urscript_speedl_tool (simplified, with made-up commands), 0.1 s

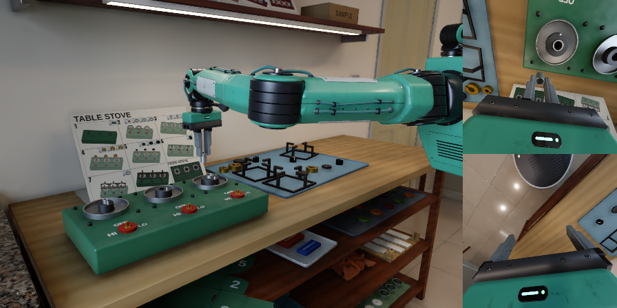R 775 86 1220, 0 100 0, -100 0 -8, 110. L -84 239 976, 2 100 0, -78 1 -63, 18. Base. Camera 381, 0 24 97, 100 0 0

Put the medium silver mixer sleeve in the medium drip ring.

right: speedl(in_tool([0.000, 0.000, 0.000, 0.00, 0.00, 0.00]), a=5)
right: rq_move(0)
left: speedl(in_tool([0.091, 0.222, -0.025, -0.01, 0.04, -0.04]), a=5)
left: rq_move(254)
set_base([0.000, 0.000, 0.00])
